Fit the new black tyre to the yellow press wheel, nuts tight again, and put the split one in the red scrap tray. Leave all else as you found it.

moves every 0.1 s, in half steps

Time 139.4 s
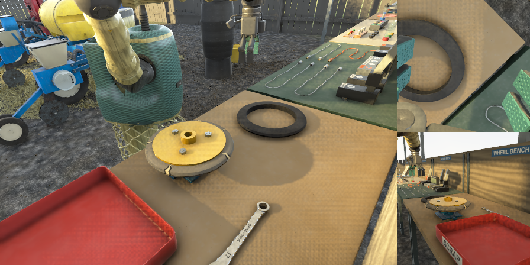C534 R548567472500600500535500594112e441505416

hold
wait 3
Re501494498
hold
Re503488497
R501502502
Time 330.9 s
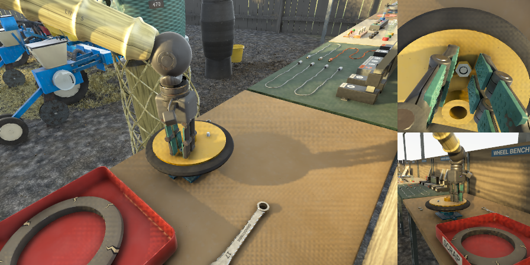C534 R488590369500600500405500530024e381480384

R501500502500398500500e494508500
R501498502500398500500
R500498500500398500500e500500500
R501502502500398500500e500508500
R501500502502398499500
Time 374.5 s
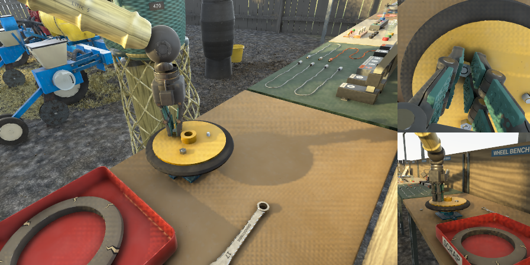C534 R481590393500600500599500486012e376473386

R501500502500604500500e502506499
R501500502500602500500e500506500
R501500502500582500500
R501500502500544500500
hold
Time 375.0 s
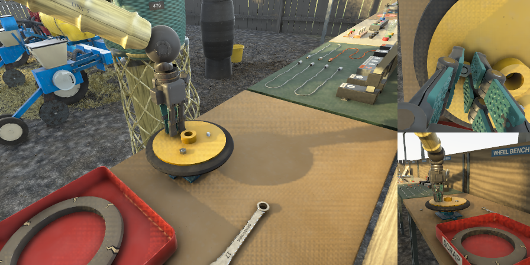C534 R481590394500600500562500422012e376474386

hold
R501500502500498500512
hold
hold
hold
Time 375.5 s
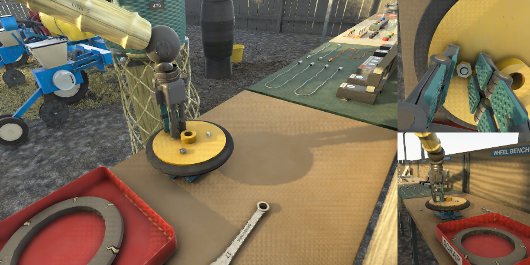C534 R481590394500600500562500421025e376474386

R500500500500496500500
R500500500500462500500e500504500
R500500500500422500500e500502500
R501500502500402500500e500500500
R501498502500398500500
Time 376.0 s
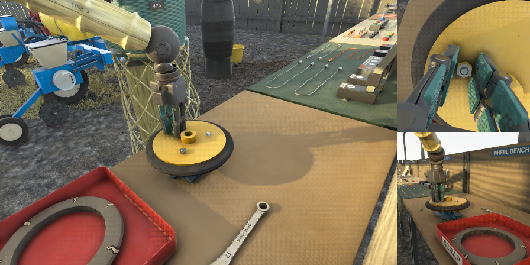C534 R481591394500600500591500459024e376474386

R500498500500398500500e504496501
R502498499500398500500e500500500
R500500500500398500500
R500500500500396500500e506496500
R501500502500396500500e500500500
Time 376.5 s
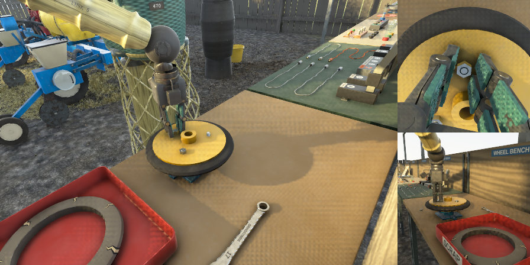C534 R481590394500600500586500551024e376472386

R501500502500398500500e500498500
R500500500500398500500e506498500
R502500499500398500500e502498499
R502498501500398500500e500496500
R501498502500398500500e500498500
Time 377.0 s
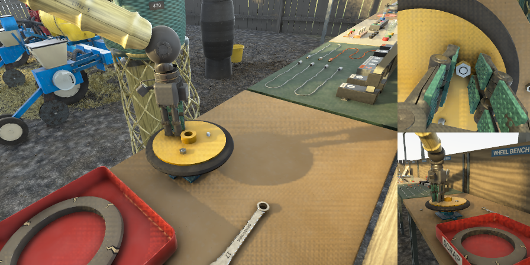C534 R481591394500600500508500600024e377472386

R500500500500398500500
R500500500500396500500e500496500
R500500500500396500500
R500500500500398500500e500498500
R500498500500398500500e500500500
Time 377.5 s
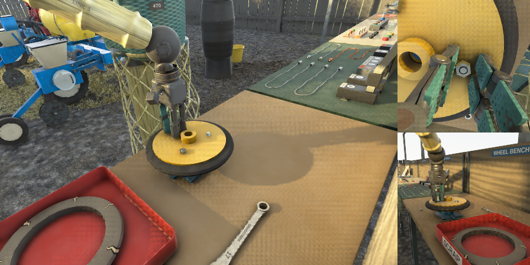C534 R481591394500600500423500563024e378471386

R501500502500398500500
R501498502500398500500e504496501
R500498500500398500500e498500501
R500500500500398500500e500500500
R500500500500398500500e500498500
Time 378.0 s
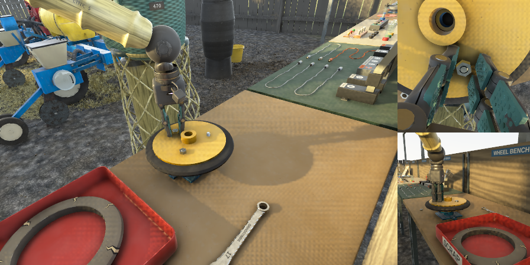C534 R481590394500600500404500473024e378470386

R501500502500398500500
R501500502500398500500e500500500
R502500499500398500500
R500500500500424500500e500502500
R500500500500464500500
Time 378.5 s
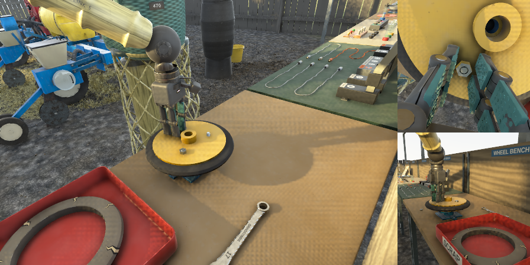C534 R481590394500600500459500409024e378470386

R501500502
R501498502500500500476
hold
R500500500
hold
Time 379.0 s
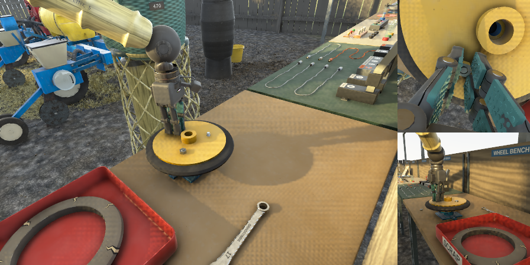C534 R481590394500600500463500407013e378470386

hold
R501500502500528500500
R501500502500568500500e502504499
R501500502500594500500
R501500502500604500500e496504499
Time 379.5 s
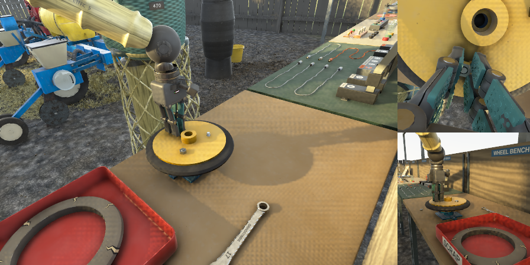C534 R481590394500600500428500430012e378470386

R501500502500606500500
R501500502500604500500e496506499
R501500502500604500500
R501500502500604500500e494502500
R501500502500604500500
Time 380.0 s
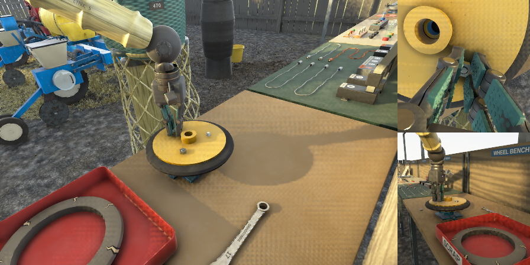C534 R481590394500600500402500521012e378471386

R501500502500602500500e496506499
R501500502500602500500
R499500502500604500500e494506500
R501500502498604501500
R501500502498604501500e500502500
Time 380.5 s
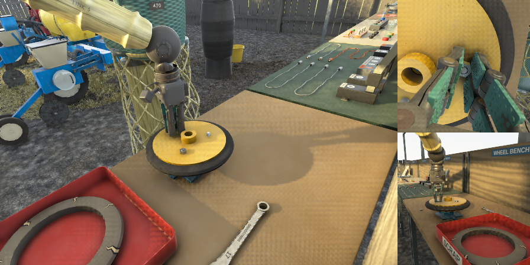C534 R481591394500600500462500592012e378471386

R501500502500604500500e494506500
R501500502500604500500e496510499
R499500502500604500500
R501500502500604500500e500502500
R501500502500604500500e500506500
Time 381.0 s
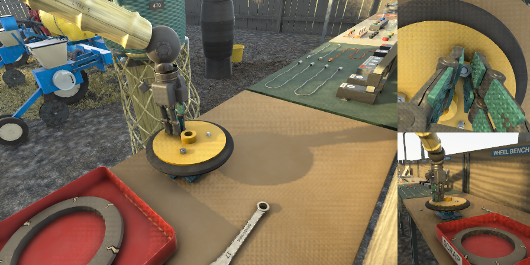C534 R481591394500600500555500584012e377472386

R501500502500604500500e500506500
R501500502500604500500e500504500
R501500502500604500500e500506500
R501500502500604500500e500506500
R501500502501604502500e498506499
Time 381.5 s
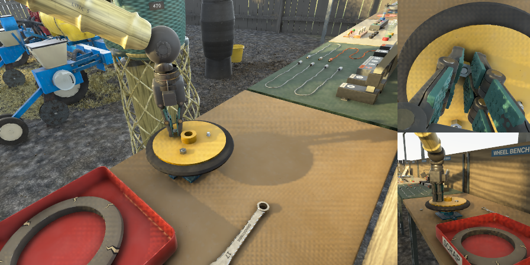C534 R481591394500600500600500502012e376473386

R501500502501578502500
R499500502500538500500
hold
hold
R499500502500504500511
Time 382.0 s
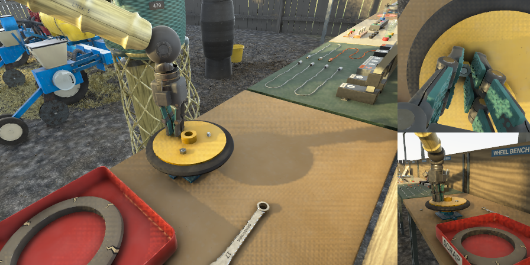C534 R481591394500600500595500469013e376474386

R498500501
R498500501
R502500499
R502494501
R502474501500498500500
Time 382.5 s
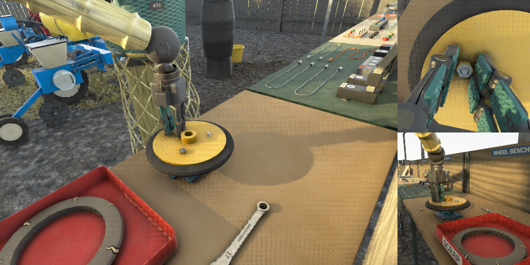C534 R481590394500600500595500467024e376473386

R501456504500494500500e489480505
R505456511501480502500e495482504
R510470520500462500500e507488502
R515486529500444500500e515490500
R517496537500430500500e522496497
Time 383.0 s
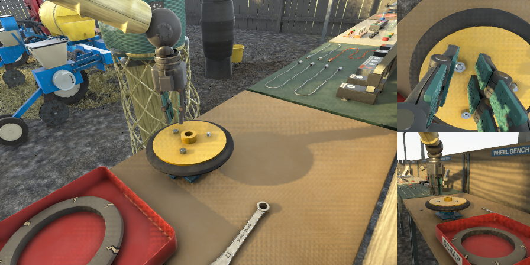C534 R483582398500600500600500494024e376469386

R518500538500426500500e524496497
R516502539500426500500e524498497
R516502539500424500500e524500497
R518500540500424500500e530500497
R518500540500424500500e529496498
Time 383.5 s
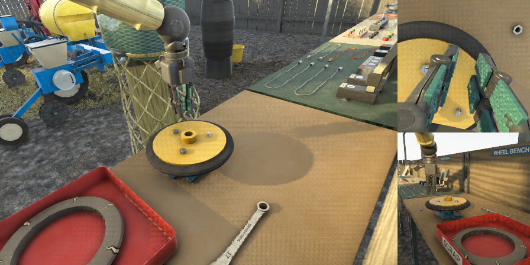C534 R487582408500600500580500560024e383468386

R518500538500424500500e529498498
R518500538500426500500e529498498
R518500538500426500500e535496500
R518500538500424500500e531496499
R518500538500424500500e531498499
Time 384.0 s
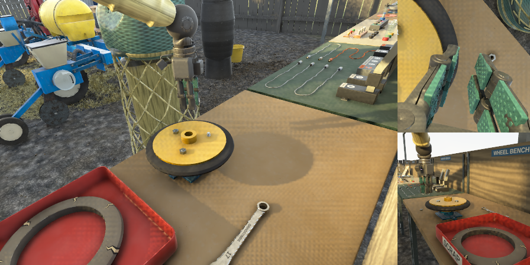C534 R492582419500600499521500598024e391467385

R518500540502424501500e535498500
R518502540502424501500e535496500
R518504538500424500500e538498501
R518514538499428498500e540504500
R515538535500436500500e543522497
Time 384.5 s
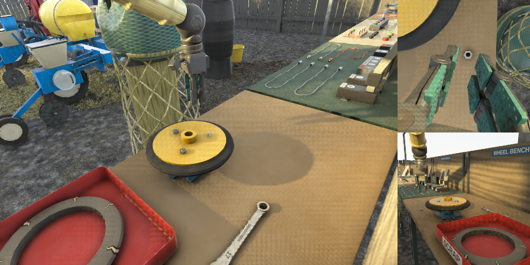C534 R497584429500600500452500588024e402467385

R513562528500446500500e543538496
R509578516500466500500e538546495
R502580508500484500500e528554496
R501564504500494500500
R500542500
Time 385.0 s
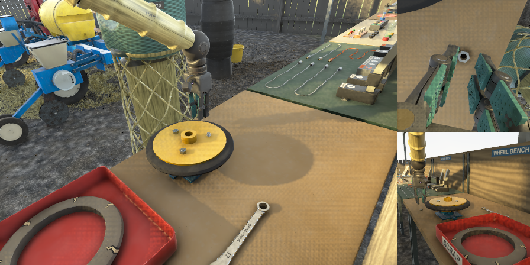C534 R499602433499600500429500571024e411479384

R500518500
R500504500
hold
hold
R500516500
R500532500
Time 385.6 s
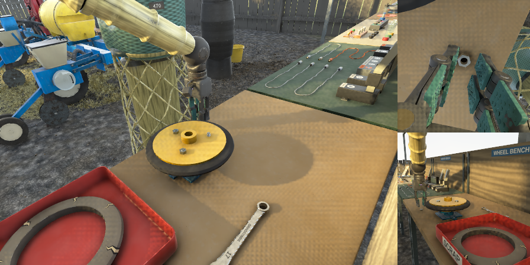C534 R499606433500600500430500571024e412481384

R501534502e506526498
R501526502e504522499
R500516500e502514499
R500508500
hold
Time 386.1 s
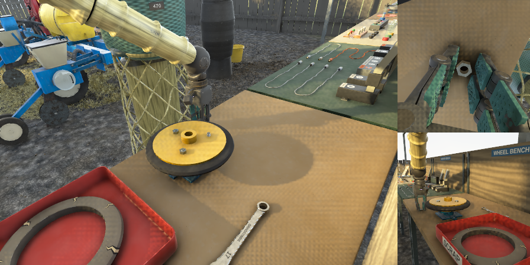C534 R499612433500600500430500571024e413486384

hold
R501498502500500500476
hold
R500500500
hold
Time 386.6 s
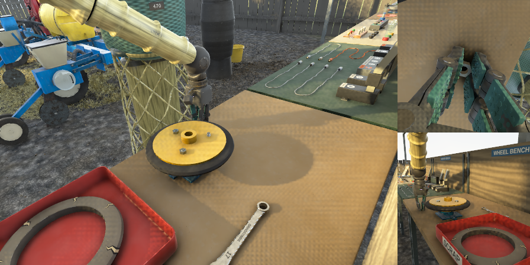C534 R499612433500600500430500571013e414486384

hold
hold
R500474500
R500446500e488464502
R502420499500498500500e480444502
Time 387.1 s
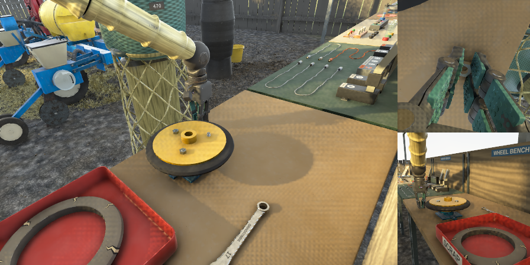C534 R499607433500600500430500571012e412481384

R501406496500492500500e476436505
R505400482500478500500e466430506
R505410469500462500500e467436508
R507434454501444502500e471454507
R508460443501432502500e474474504
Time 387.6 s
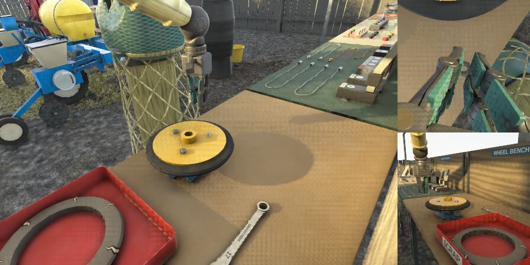C534 R499583427500600499413500549012e404465386

R511486438502426499500e482494501
R511496438500424500500e485500498
R509502439500424500500e487508498
R509502439500424500500e487508498
R509502439499424498500e491512498
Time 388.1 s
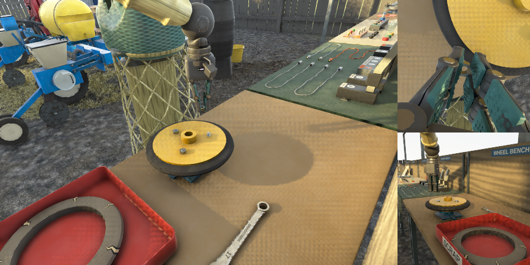C534 R502582410500600501402500481012e400466385

R509502441498424499500e493512498
R509502441498426501500e495514497
R509502441500426500500e495512497
R508502443500430500500e495514497
R508502450499438498500
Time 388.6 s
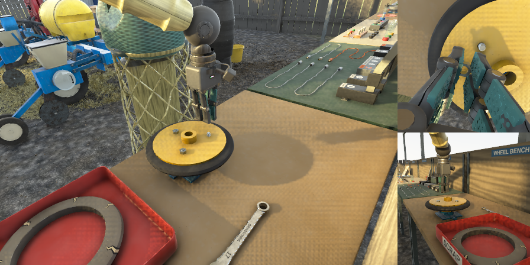C534 R504582394500600500436500423012e398469385

R505502463499452498500
R503500476500468500500
R503500489498484501500
R501498498498494501500
R500498500
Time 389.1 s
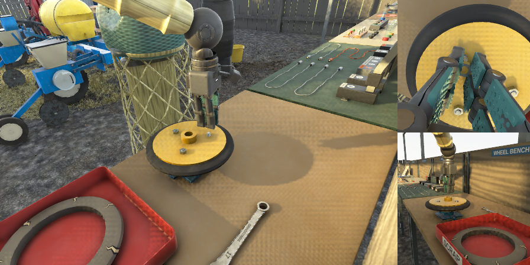C534 R505582388500600500459500409012e398470385

hold
R500504500
R501516502e501516498
R501528502
R500528500500498500500
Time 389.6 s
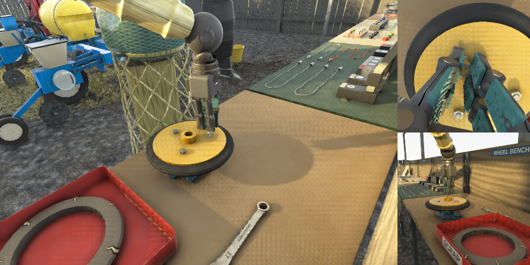C534 R505586388500600500459500409012e398472384

R501520498
R500514500
R501510502
R499506502
hold
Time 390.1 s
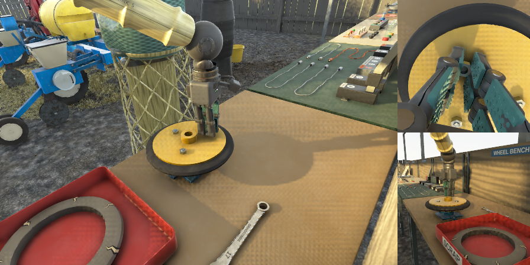C534 R505589388500600500459500409012e399474384

hold
R499504502500544500500e500502500
R499504502500586500500
R499504502500602500500e504498501
R501504502500602500500
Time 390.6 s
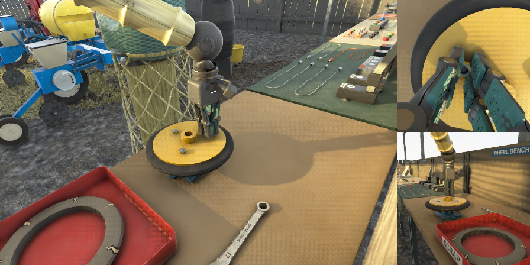C534 R505589388500600500415500447012e400473384

R501504502500604500500e506500500
R501504502500604500500
R499504502500604500500e504496501
R499504502500604500500
R499504502500604500500e504494501
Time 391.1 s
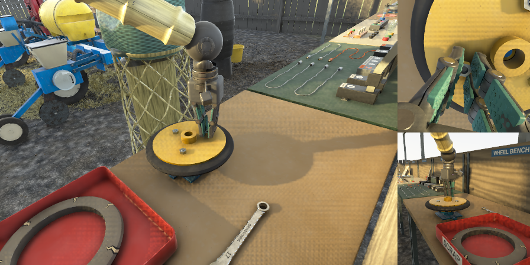C534 R505589388500600500408500539012e401471384

R499504502500602500500e504496501
R501504502500604500500e502492501
R501504502500604500500e507492502
R501504502500604500500e507490502
R499504502500604500500e507490502
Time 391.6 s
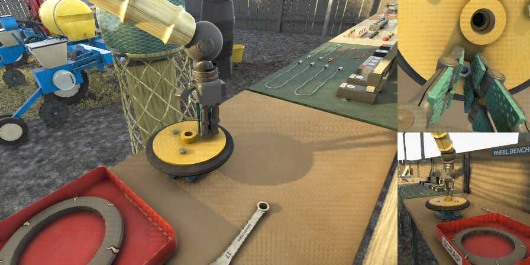C534 R505589388500600500479500598012e402469385

R499502502500604500500e507490502
R499502502500604500500e507490502
R501502502500604500500e507490502
R501502502500604500500
R501502502500602500500e509486503
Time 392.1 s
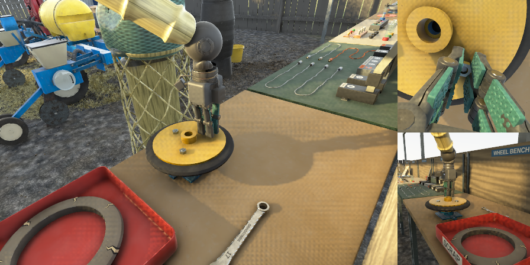C534 R505589388500600500568500573012e405465386

R501502502500602500500e509488503
R499502502500604500500e509488503
R499502502500604500500
R501502502501602502500e514484504
R501502502501602502500
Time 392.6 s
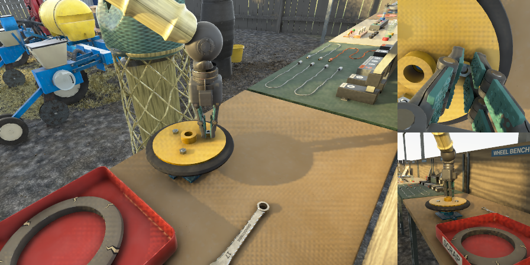C534 R505589388500600500599500486012e407461387

R501502502500602500500e514484506
R501502502500602500500e514484506
R498502501500602500500e514482506
R498502501500572500500
R501502502500532500500
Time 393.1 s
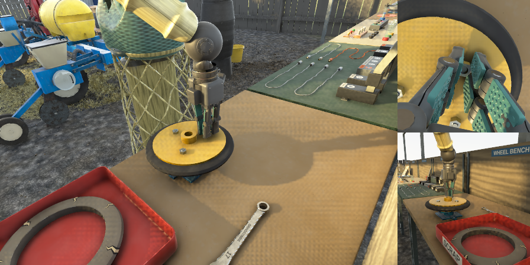C534 R505589388500600500559500419012e411456388

hold
hold
R501502502501498502512
hold
hold
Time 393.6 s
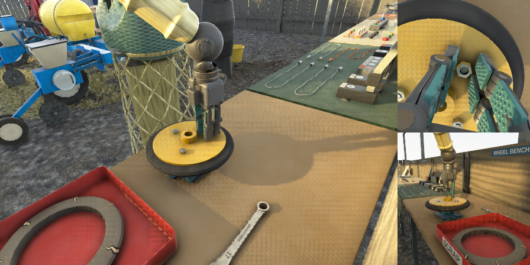C534 R505590388500600500558500419025e412456388

hold
R500498500
R500498500500470500500e491510497
R500498500500428500500
R498500501500404500500e483522493
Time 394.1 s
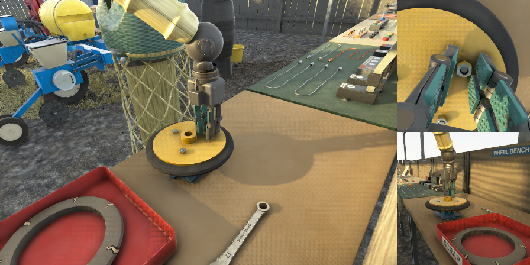C534 R505590388500600500582500443024e411457388

R500500500500398500500
R500500500500396500500e483522493
R502500501502398499500
R501500502502398499500e486520494
R500500500500398500500e488518495
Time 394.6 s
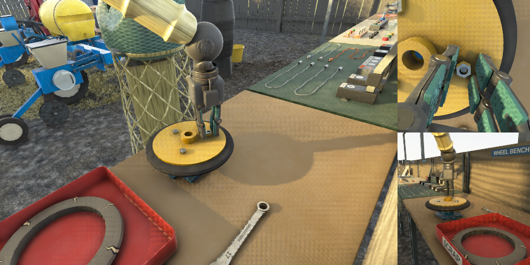C534 R505589388500600500594500535025e407463386

R500500500500398500500e488518495
R501500502500398500500
R500500500500398500500e491514497
R500500500500396500500
R500500500500398500500e491516497
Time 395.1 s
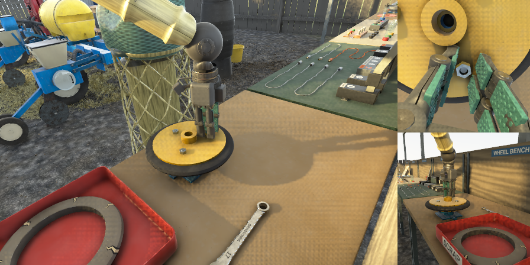C534 R505589388500600500525500597024e404467385

R501500502500398500500
R501500502500398500500e489512497
R502498499500396500500
R500500500500396500500e493512498
R500500500500398500500
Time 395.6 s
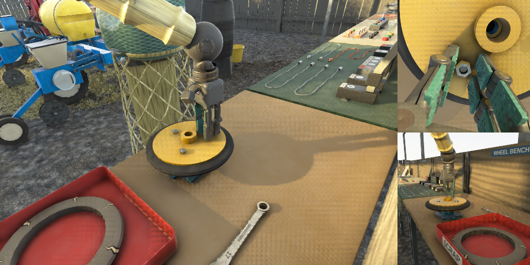C534 R505590388500600500435500576024e402470385

R501500502500398500500e495516497
R501500502500398500500
R500502500502398499500e493512498
R500498500500398500500e491508498
R500500500500398500500e498510499
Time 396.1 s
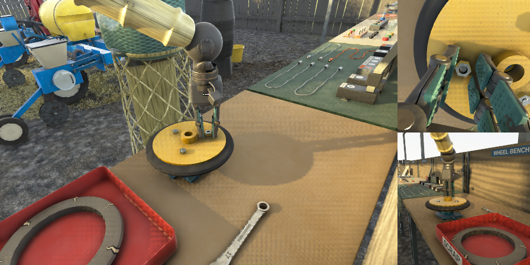C534 R505590388500600500400500491024e400472384

R501500502500398500500e498508499
R501500502500398500500e498510499
R500498500500398500500
R500500500500396500500e496506499
R502500501500416500500
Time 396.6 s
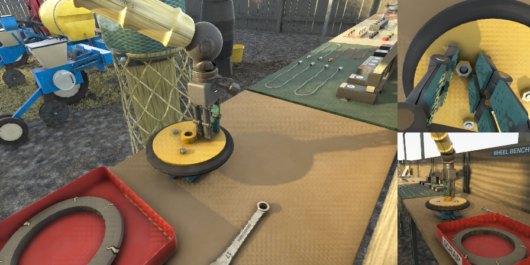C534 R505590388500600500450500414025e399474384

R501500502500458500500
R500498500500488500500
hold
R500500500500502500476
hold
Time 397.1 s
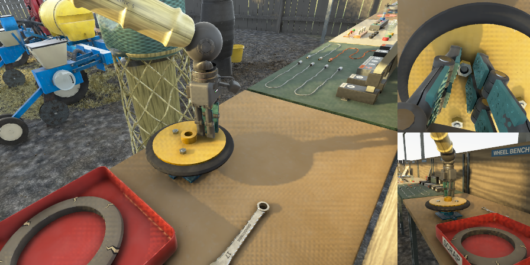C534 R505590388500600500459500409014e399474384

hold
hold
R501500502500518500500e498506499
R501500502500558500500
R501500502500590500500e504496501
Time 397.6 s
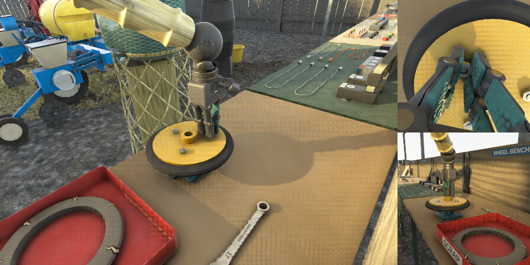C534 R505590388500600500435500424012e400474384

R501500502500602500500
R501500502500602500500e504496501
R501500502500602500500
R501500502500602500500e504496501
R501500502500602500500e504498501
